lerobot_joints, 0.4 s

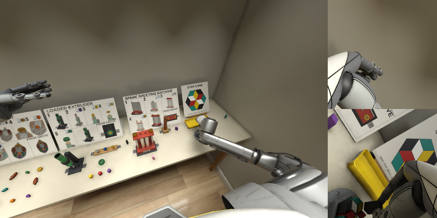R joints 4 53 -33 113 -1 -72 41, 539 -460 80, 3 -47 -88, 100 -1 4, 1, tips 16 38 134, 18 62 135, 7 49 68, -11 46 60. L joints 10 66 -3 134 37 -32 133, 598 288 516, 44 -90 -1, -89 -44 12, 104, tips 9 10 133, 25 -112 135, 7 -113 135, -11 -113 131. Torso joints 844. Base. Camera 133 -25 729, 71 -23 -67, -30 -95 0
{"right_j1.pos": 4.3, "right_j2.pos": 53.4, "right_j3.pos": -32.6, "right_j4.pos": 113.4, "right_j5.pos": -1.1, "right_j6.pos": -71.6, "right_j7.pos": 41.5, "right_grip.pos": 1, "right_thumb_x.pos": 16.5, "right_thumb_y.pos": 37.9, "right_thumb_z.pos": 133.7, "right_index_x.pos": 17.5, "right_index_y.pos": 62.1, "right_index_z.pos": 135.4, "right_middle_x.pos": 7.3, "right_middle_y.pos": 48.6, "right_middle_z.pos": 67.7, "right_ring_x.pos": -10.7, "right_ring_y.pos": 46.3, "right_ring_z.pos": 59.7, "left_j1.pos": 9.7, "left_j2.pos": 66.3, "left_j3.pos": -2.9, "left_j4.pos": 134.2, "left_j5.pos": 37.2, "left_j6.pos": -32.1, "left_j7.pos": 132.6, "left_grip.pos": 100, "left_thumb_x.pos": 8.8, "left_thumb_y.pos": 9.9, "left_thumb_z.pos": 133.1, "left_index_x.pos": 24.9, "left_index_y.pos": -112.5, "left_index_z.pos": 134.8, "left_middle_x.pos": 6.5, "left_middle_y.pos": -112.5, "left_middle_z.pos": 135.3, "left_ring_x.pos": -11.4, "left_ring_y.pos": -113.2, "left_ring_z.pos": 131.3, "t1.pos": 844.1, "forward.pos": 0.0, "left.pos": 0.0, "turn_left.pos": 0.0}

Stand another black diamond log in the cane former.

{"right_j1.pos": 3.4, "right_j2.pos": 52.2, "right_j3.pos": -33.0, "right_j4.pos": 111.6, "right_j5.pos": -3.2, "right_j6.pos": -69.5, "right_j7.pos": 42.3, "right_grip.pos": 0, "right_thumb_x.pos": 17.5, "right_thumb_y.pos": 48.6, "right_thumb_z.pos": 130.7, "right_index_x.pos": 19.1, "right_index_y.pos": 52.4, "right_index_z.pos": 132.0, "right_middle_x.pos": 7.2, "right_middle_y.pos": 48.7, "right_middle_z.pos": 67.6, "right_ring_x.pos": -10.7, "right_ring_y.pos": 45.9, "right_ring_z.pos": 60.1, "left_j1.pos": 9.7, "left_j2.pos": 66.3, "left_j3.pos": -2.9, "left_j4.pos": 134.2, "left_j5.pos": 37.2, "left_j6.pos": -32.1, "left_j7.pos": 132.6, "left_grip.pos": 100, "left_thumb_x.pos": 8.8, "left_thumb_y.pos": 9.9, "left_thumb_z.pos": 133.1, "left_index_x.pos": 24.9, "left_index_y.pos": -112.5, "left_index_z.pos": 134.8, "left_middle_x.pos": 6.5, "left_middle_y.pos": -112.5, "left_middle_z.pos": 135.3, "left_ring_x.pos": -11.4, "left_ring_y.pos": -113.2, "left_ring_z.pos": 131.3, "t1.pos": 844.1, "forward.pos": 0.1, "left.pos": 0.1, "turn_left.pos": 0.0}
